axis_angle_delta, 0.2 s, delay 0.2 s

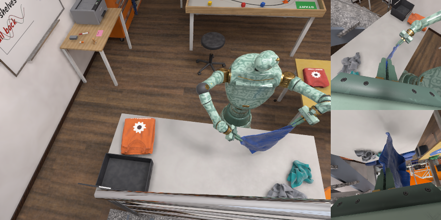R 536 -75 264, 19 82 -55, -98 21 -3, 3. L 523 186 535, 31 -61 -73, -90 -43 -2, 3. Base. Camera 1248 -392 1766, -51 -16 -85, -16 98 -9

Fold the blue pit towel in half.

right position: -0.6 -3.7 3.4; rotation: -0.86 0.23 0.45 5.6; gripper: 0.0
left position: 0.0 0.6 -1.6; rotation: 0.29 0.09 -0.95 6.5; gripper: 0.6
base: 0.0 0.0 0.0
